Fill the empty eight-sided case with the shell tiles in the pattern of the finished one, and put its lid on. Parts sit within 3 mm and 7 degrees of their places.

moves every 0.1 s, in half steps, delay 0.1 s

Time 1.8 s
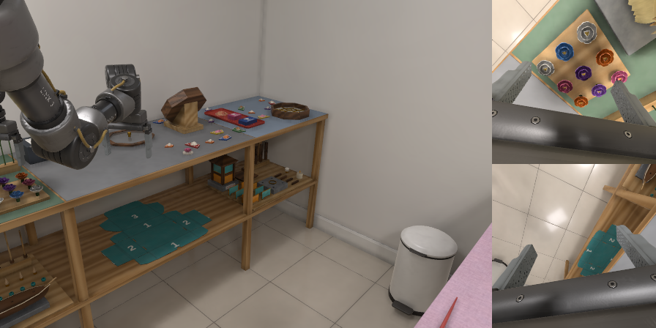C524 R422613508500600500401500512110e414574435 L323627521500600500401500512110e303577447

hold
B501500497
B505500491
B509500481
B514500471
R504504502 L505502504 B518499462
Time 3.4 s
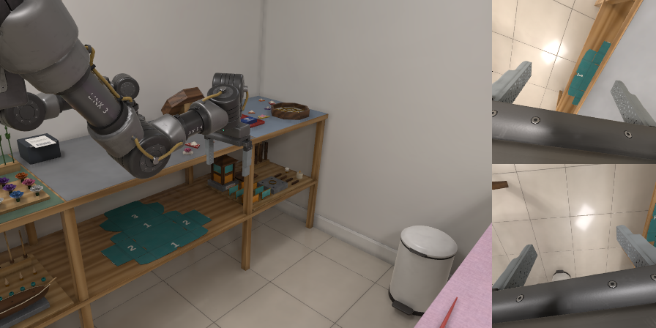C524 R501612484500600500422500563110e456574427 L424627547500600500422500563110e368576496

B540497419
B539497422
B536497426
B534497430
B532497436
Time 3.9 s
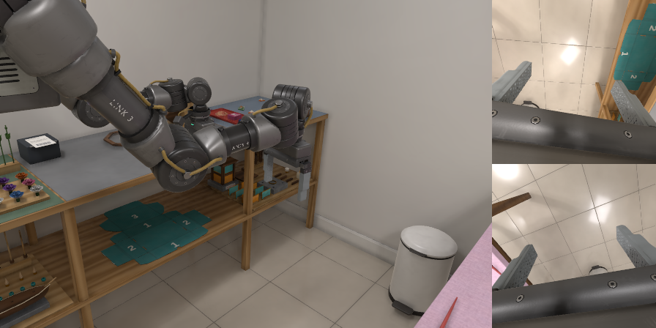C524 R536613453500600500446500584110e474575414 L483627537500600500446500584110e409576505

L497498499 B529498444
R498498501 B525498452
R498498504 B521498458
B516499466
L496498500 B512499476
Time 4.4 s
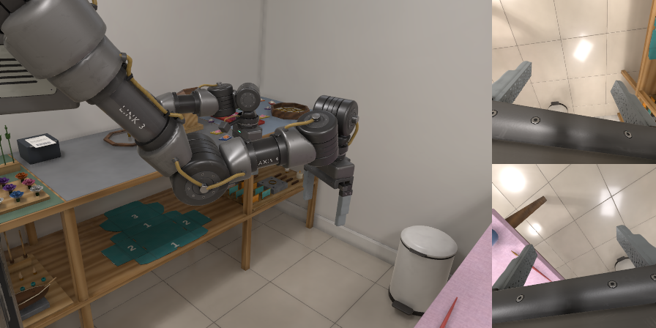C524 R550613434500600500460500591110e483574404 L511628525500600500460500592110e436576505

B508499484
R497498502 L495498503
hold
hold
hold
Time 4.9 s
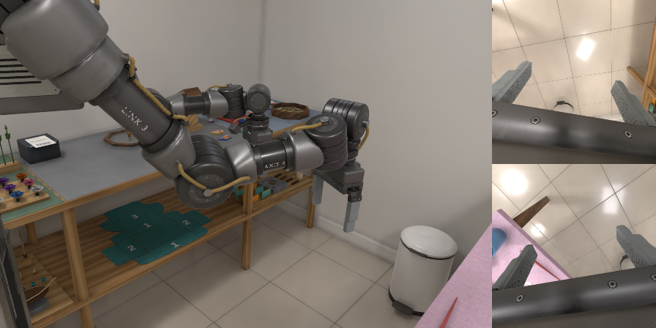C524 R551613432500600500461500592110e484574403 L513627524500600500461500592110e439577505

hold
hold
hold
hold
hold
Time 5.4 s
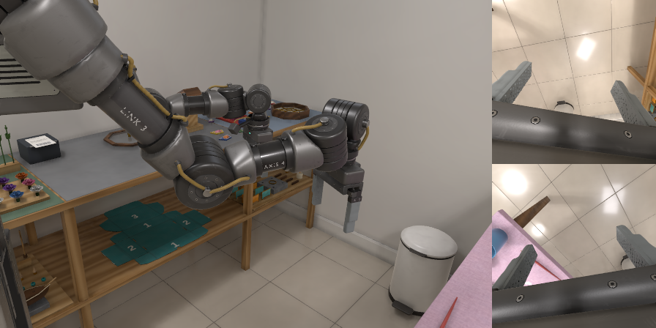C524 R551613431500600500461500592110e484574402 L514627523500600500462500592110e439577504

R474516487 L488500523505514504500 B500500500
R448538472 L477500548511532507500
R421556462e420548493 L465498573516546512500
R412560458e411546493 L459498585520554511500
R437544469 L456498592524558510500
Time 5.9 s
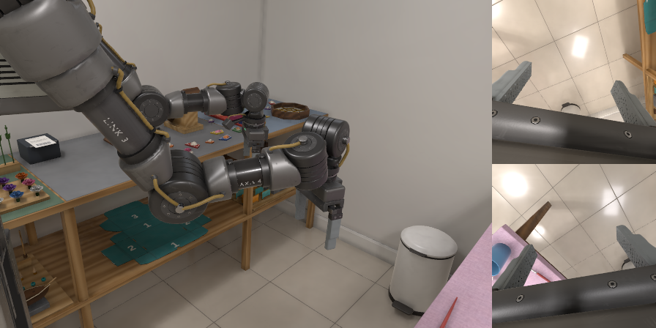C524 R537623424500600500461500592110e469584401 L507627537495599512492487599110e437576513

R474518487 L459500585523554508500
R497502499 L477500552515534506500
L492502518
L500502500501502502500
hold
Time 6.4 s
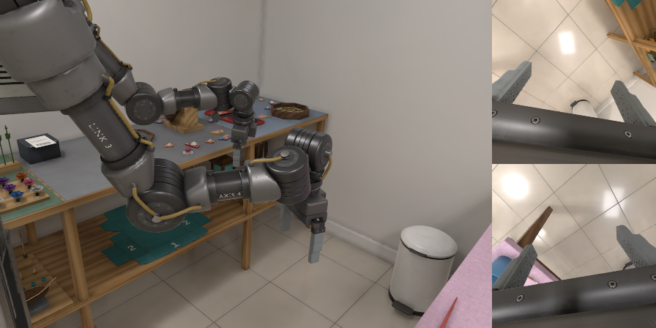C524 R534625422500600500461500592110e466585400 L501627549495597524519477595110e431578520

R497502495497500499500 L497498502500502500500
R481522471485502497500 L491498517504510500500
R465548442472504495500 L485500534510520501500
R445572416462504494500 L478500550514530501500
R431586406459506496500 L472498560516538500500
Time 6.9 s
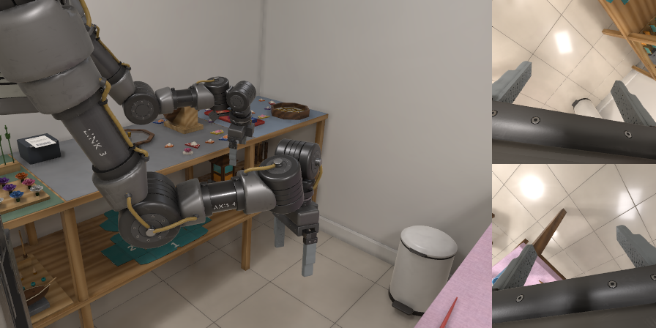C524 R527635412503598482464518591110e462590387 L498627556498595531532471590110e427578525

R420592407461508499500 L468498564518542499500
R416594417466508501500 L469498566518544499500
R410596427475508505500 L469500571519544496500
R406594436482508508500 L470500570518542495500
R405592450492508509500 L469500566517542493500
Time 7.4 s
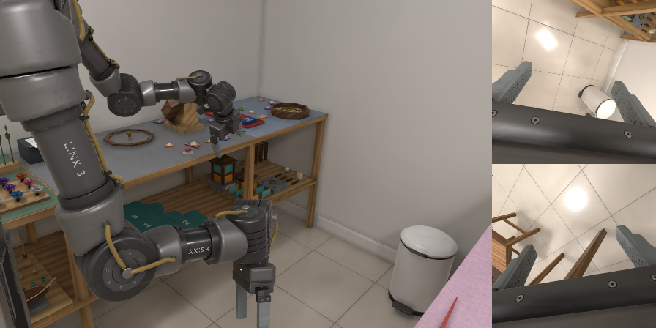C524 R504660390499589454469543585110e455593364 L490627573516588545562456565110e409575543

R403592458500508512500 L468500564514542492500
R410582471505510513500 L473500557512536493500
R417570480510508513500e478500482 L478498550511532491500
R440550491510506510500 L483500535508524493500
R460534495508504507500 L488498523504516495500
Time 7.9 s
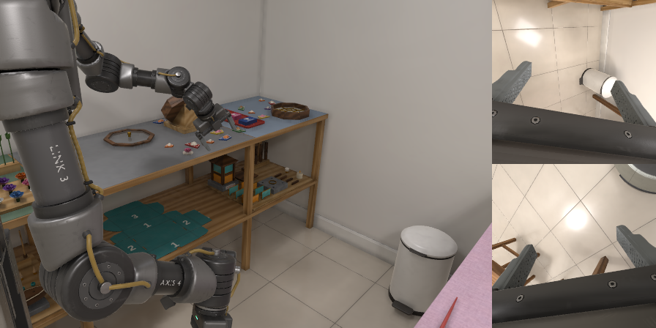C524 R481681383486590459471536589110e449593356 L483627588536581546576446536110e391563561

R481518499 L495498512503508498500
hold
R500500500
hold
hold
L500496504501504502500
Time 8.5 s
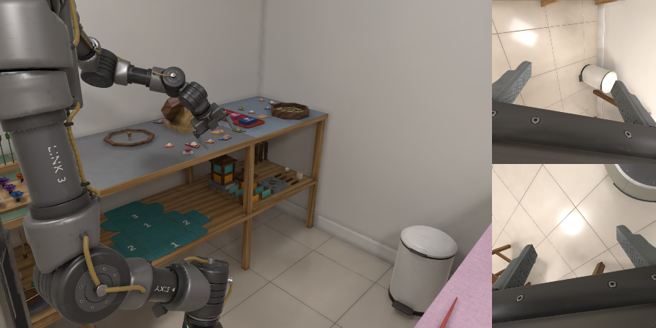C524 R479682382485590460472535589110e449593356 L483627589538580546577445533110e389562562

L501488513505512504500
L500474528512524509500e500464528
L496462541519536517500e500446541
L487452558524546526500e497430548
L470442572528552533500e488414553
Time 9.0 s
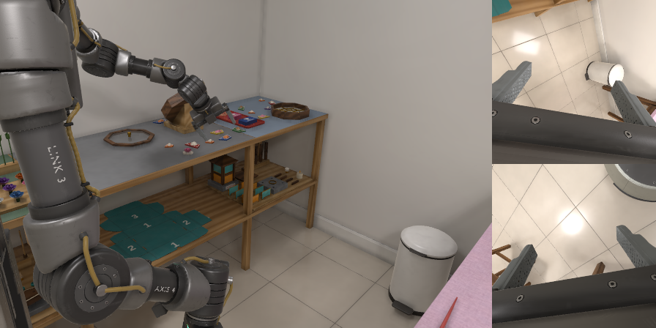C524 R479682382485590460472535589110e449593356 L481619598540579546588453505110e389551570

L448434587529556539500e477402552
L418430599528558546500e464390550
L389428604525556552500e450386542
L355426605521552557500e435384532
L323428598515546558500e419390519
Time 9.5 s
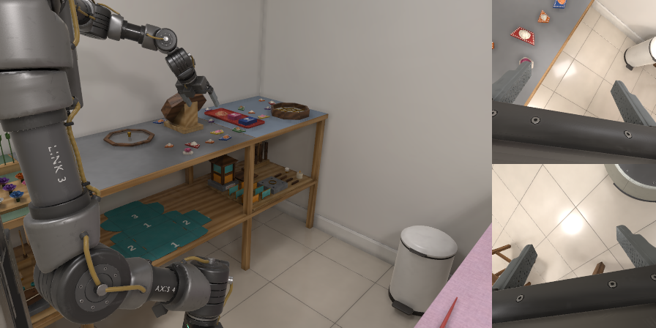C524 R479682382485590460472535589110e449593356 L452599626526584548585504447110e378522582

L296436579505540557500e408402504
L281444555494534554500e401418492
L276458526485526547500
Re499502498 L283474499479522540500e400450469
L303486474474518531500e404464465
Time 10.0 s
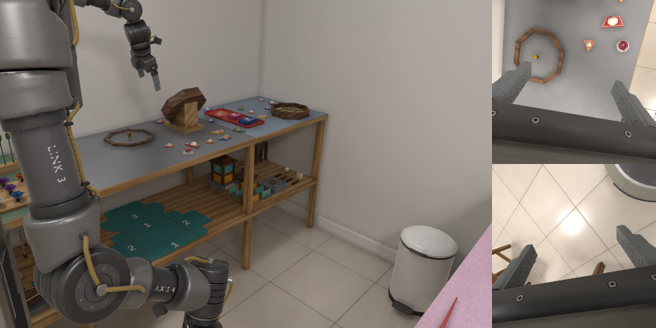C524 R479682382485590460472535589110e449593356 L399588635501593537561528426110e351501578

Re499500498 L328500453472514520500e414484461
L356508444472510516500e424494463
L391510445475508509500e444504470
L427510456481504504500e461502476
L456508472488502502500e479502487
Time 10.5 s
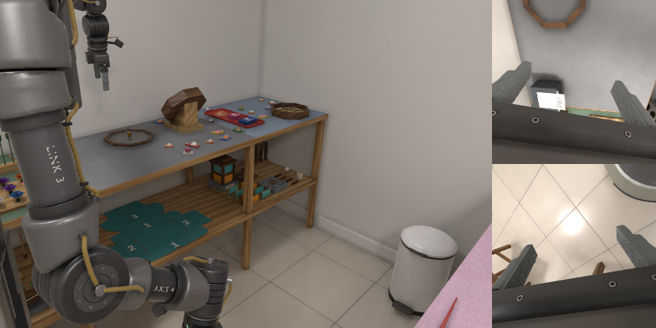C524 R479682382485590460472535589110e449593356 L364589622493599515551517416110e332499569

L483504487
L497500495498500501500
hold
hold
hold
B501500501
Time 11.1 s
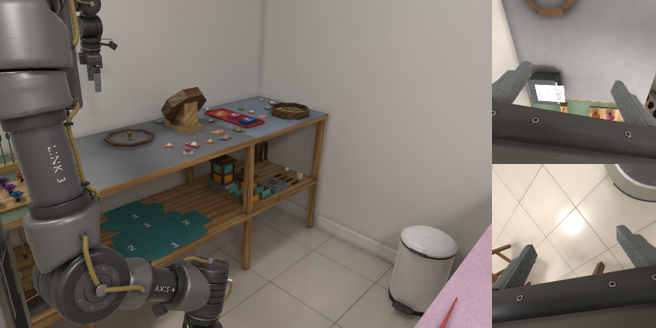C524 R479682382485590460472535589110e449593356 L362590620492599513550515415110e331499568

B504500502
B509500503
B513500505
B518500507
B522500509
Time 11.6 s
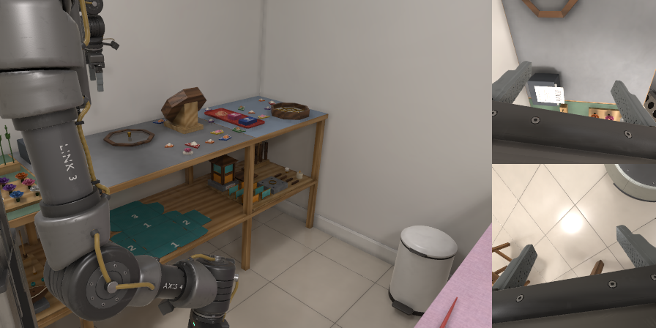C524 R486682386486590460470535589110e454593358 L365590622492599513551515416110e335499570

L501500502 B525500511
B529500513
L500500500 B533501514
B537501515
B541501514
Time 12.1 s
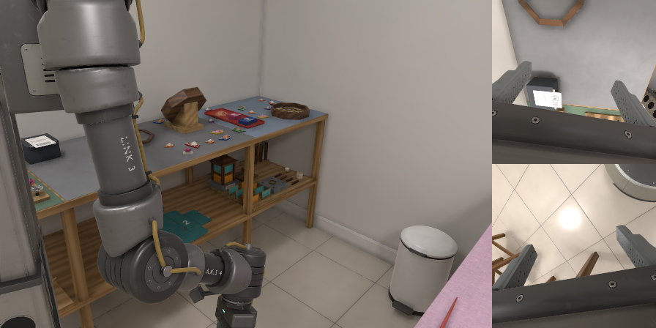C524 R501682396487590459467535588110e472593368 L370590627492599513555515418110e343499573

B544501514
B548501516
B551501518
B553501519
B557501520
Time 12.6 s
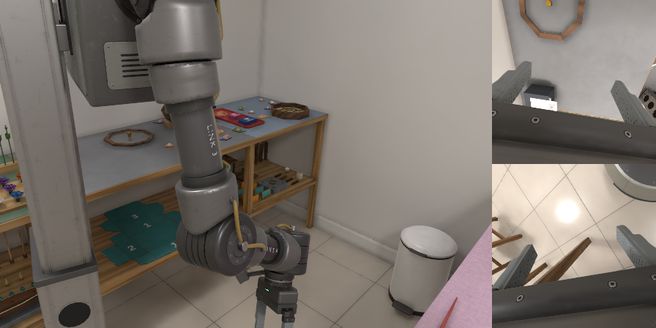C524 R526682414490590458461535585110e499593384 L381590636491599512560515422110e357499581

L498500501 B560501520
B563501522
B565502524
B567502524
B569502523
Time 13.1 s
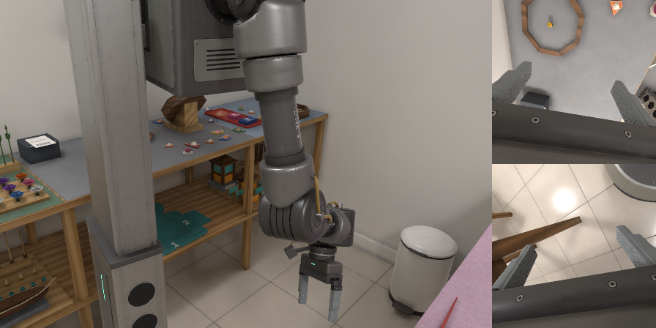C524 R558682440494590458454535582110e533593407 L393589648490599511567515427110e374499591

B570502523
B573502525
B574502525
R501500502 B575502525
B576502526
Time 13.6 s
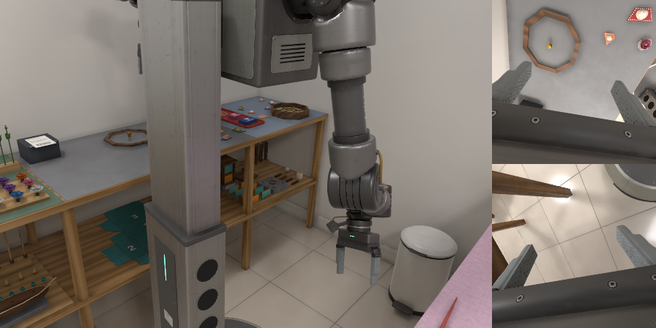C524 R590682472497590457446535577110e569593437 L407590664489599510573515434110e394499606

B576502527
B577502527
B577502527
B577502527
B577502527
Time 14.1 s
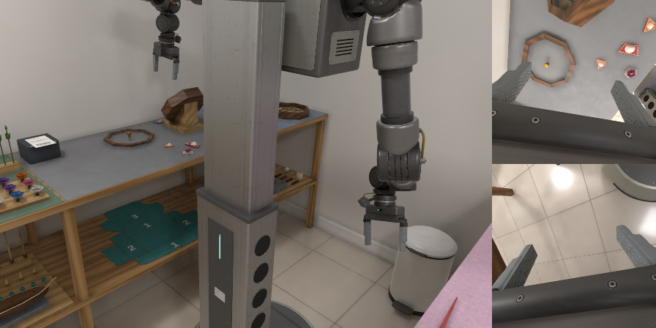C524 R621682510502590457439535571110e604593473 L420590682488599509580515442110e412499622

B577502527
B576502526
B574502526
L499500498 B573502526
B571502525
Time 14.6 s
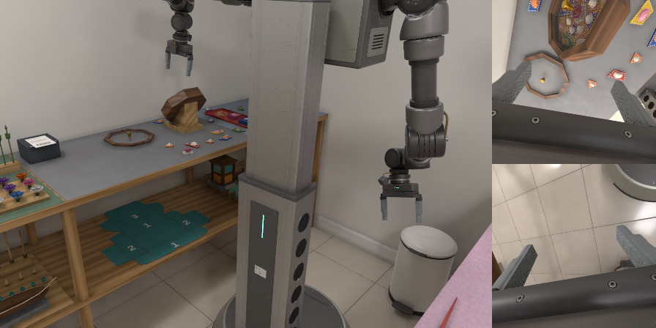C524 R648682550506590458432535564110e634593511 L430590701487599508585515450110e429499640

B570502524
B569502523
B567502523
B565502522
B562502521
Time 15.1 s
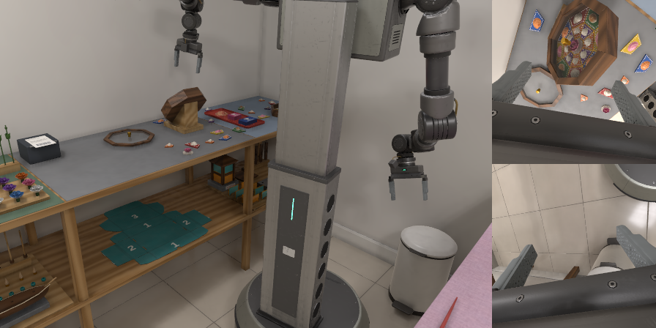C524 R669682588510590458426535558110e658593548 L438590719486599506589515458110e442499658

B560501519
B557501518
L503500501 B553501519
B549501519
B547501516
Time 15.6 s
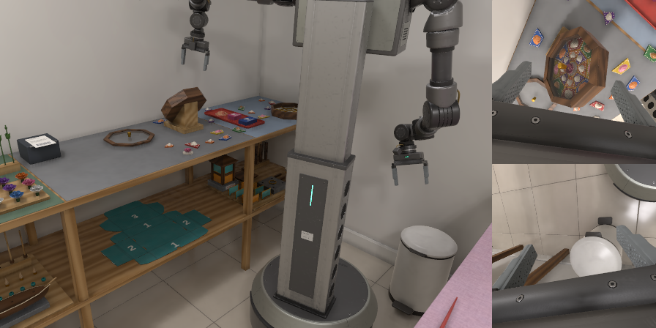C524 R684682623513590459422535552110e675593580 L444590735486599505592515465110e451499674

B544501515
B540501514
B536501512
B532501510
B529501508
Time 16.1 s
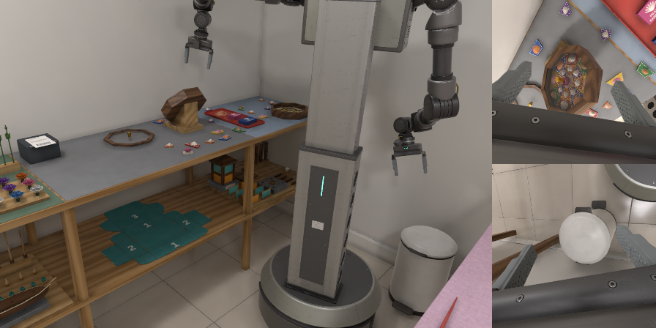C524 R691682644515590460420535548110e686593603 L446590745485599505594515470110e457499685

B525501507
B520500505
B516500504
B512500504
B508500504
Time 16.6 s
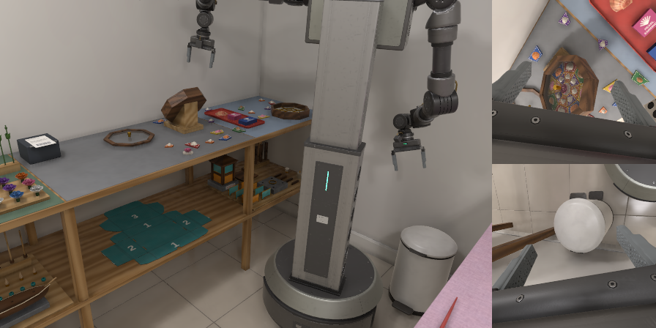C524 R695682655516590460419535546110e690593614 L448590751485599504595515472110e460499691

hold
hold
hold
hold
hold
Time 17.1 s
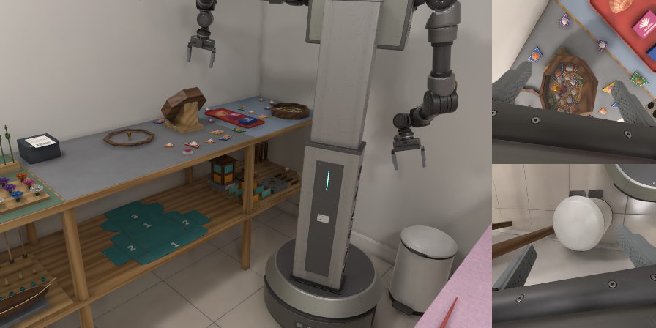C524 R695682655516590460419535546110e691593615 L447590751485599504595515472110e460499692

L501500502
hold
hold
hold
R500504500 L500504500
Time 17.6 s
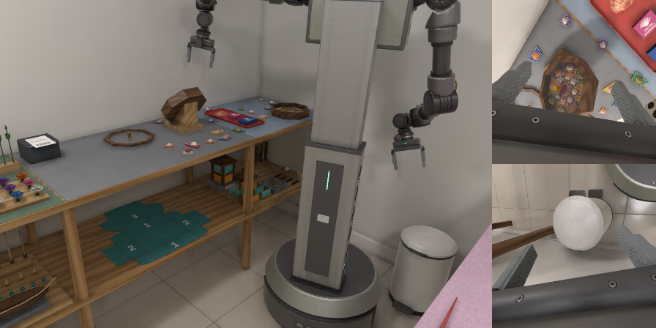C524 R695682656516590460418535546110e691593615 L447590751485599504595515472110e460499692

R500514500e500514500 L500512500e500514500
R500524500e499528498 L500524500e499528498
R500536500e499540498 L500536500e499538498
R500546500e501542502 L500546500e500542500
R502554499e506542506 L500554500e502544503
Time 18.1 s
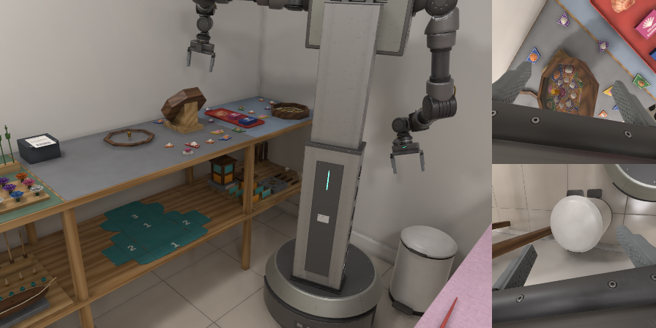C524 R695690656516590460418535546110e691601616 L447598750485599504595515472110e460507692

R500548500e505540504 L500548500e501542502
R501542502e501540502 L502542499e500542500
R500540500e500540500 L502540499e500540500
R500542500e500540500 L500542500e500540500
R500540500e500540500 L500538500e500540500
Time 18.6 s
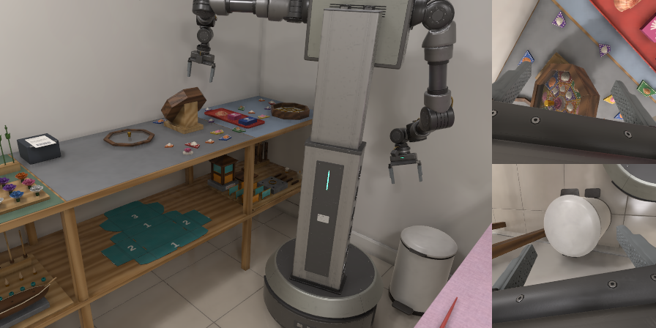C524 R695704656516590460419535546110e692611616 L447611751485599504595515472110e461518692

R500538500e499542498 L500536500e499540498
R502542499e500542500 L500540500e499542498
R502540499e499542498 L499540498e500542500
R500542500e500542500 L500542500e500542500
R500542500e500542500 L500542500e500542500
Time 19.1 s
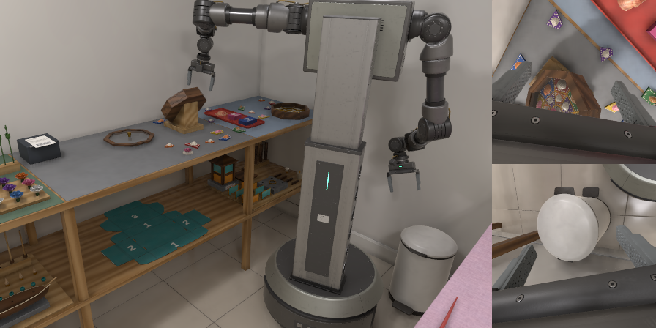C524 R695715656516590460418535546110e692623616 L447622751485599504595515472110e460529692

R500542500e500542500 L500540500e500542500
R500540500e500542500 L502540499e500540500
R500542500e500542500 L502542499e500542500
R500540500e499542498 L500540500e499542498
R500532500e494542494 L500532500e498542497
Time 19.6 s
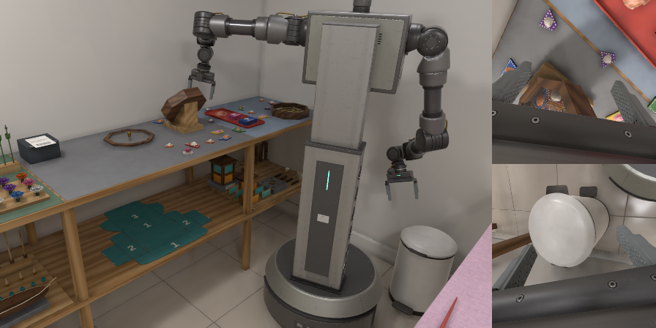C524 R695725656516590460418535546110e692634616 L447632751485599504595515472110e460540692

R500520500e493536492 L500520500e500532496
Re495518496 L500508500
hold
R500502500
hold
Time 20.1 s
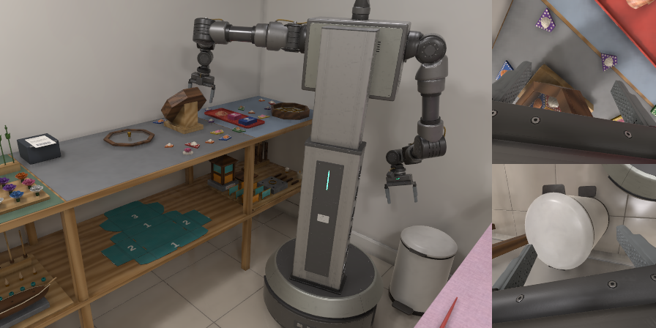C524 R695727656516590460418535546110e691638615 L447635751485599504595515472110e460544692

hold
L521500497498486497460
L544506493496470493460
L554536494493460488460
L552568494490458483460
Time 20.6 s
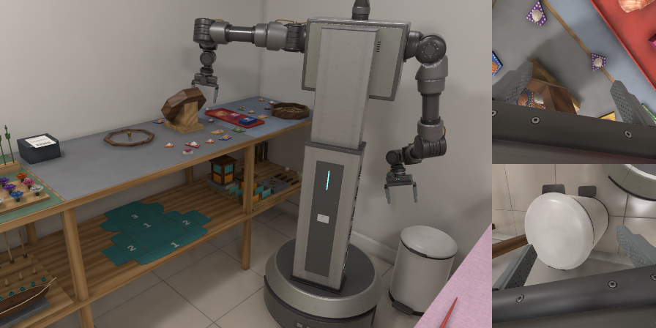C524 R695727656516590460418535546110e691638615 L455638750490600499599510489093e461545695

L544584496493462483460
L532580496496470489460
L525556495498478492500
L523532496500482496500
L514512497
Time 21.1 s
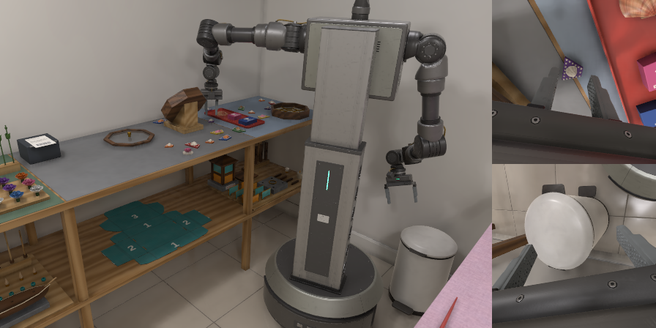C524 R695727656516590460418535546110e691638615 L464655748501600494599500517039e464548704

L506504499500496500500
L500500500
hold
hold
L495502496
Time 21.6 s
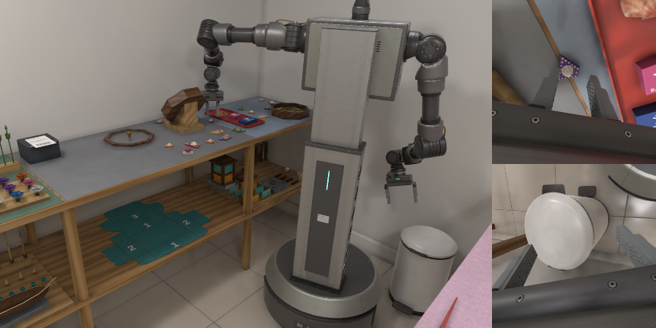C524 R695727656516590460418535546110e691638615 L464655748501600494598500518039e464548704

L488508491
L489524493
L495536496500500500497
L500528500
L501514502
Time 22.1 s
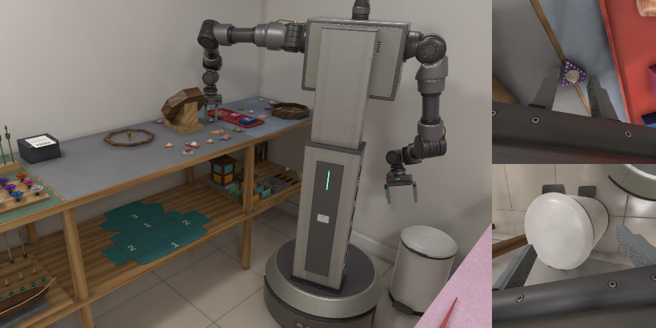C524 R695727656516590460418535546110e691638615 L462661747501600494598500518036e465549707

L500504500500500500497
hold
L500500500501500502497
L500500500
L500500500500500500497
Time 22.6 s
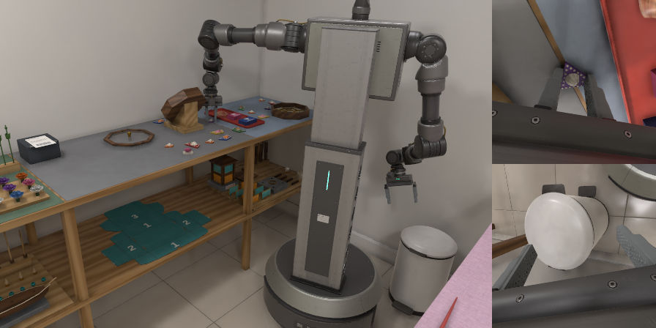C524 R695727656516590460418535546110e691638615 L462662747501600494598500518030e466549707

hold
L502500499500500500497
L502500499500500500497
L500500500500500500497
L500494500500500500497
